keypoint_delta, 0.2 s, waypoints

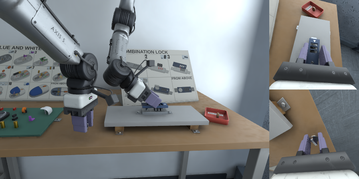R -144 226 421, 0 100 0, -22 0 -98, 25. L 81 188 551, 82 58 7, 8 0 -100, 35. Base. Camera 275, 1 26 97, 100 -3 0

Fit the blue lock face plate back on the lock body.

R500500500495500475506499524 L501505500496499533502499466 B500500500
